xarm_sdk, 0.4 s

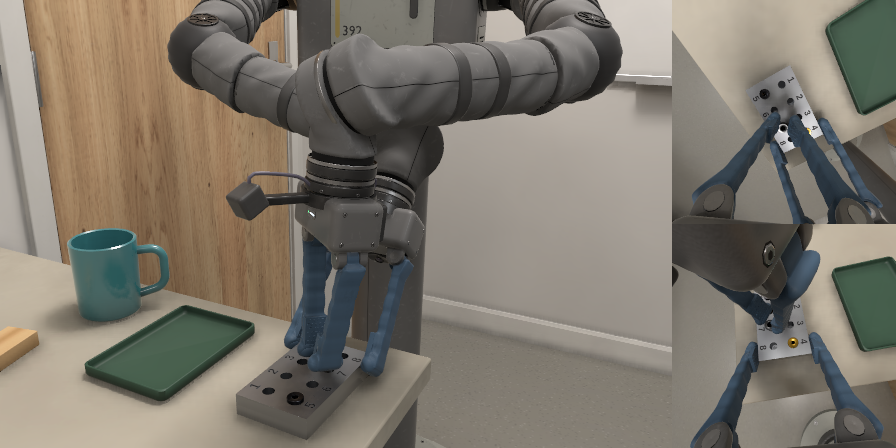R 633 95 23, 63 -13 -76, -20 -98 0, 77. L 679 97 46, 8 -9 -99, -75 -66 0, 13. Camera 1194 284 364, -90 -30 -32, -32 95 0
right.set_servo_cartesian([632.6, 95.5, 22.5, 179.7, -40.1, -11.2])
right.set_gripper_position(528)
left.set_servo_cartesian([679.4, 96.6, 46.3, 179.9, -6.8, -48.5])
left.set_gripper_position(89)

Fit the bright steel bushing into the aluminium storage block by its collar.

right.set_servo_cartesian([632.7, 95.3, 22.6, 179.6, -40.1, -11.2])
right.set_gripper_position(473)
left.set_servo_cartesian([679.4, 96.6, 35.3, 179.9, -6.8, -48.5])
left.set_gripper_position(61)
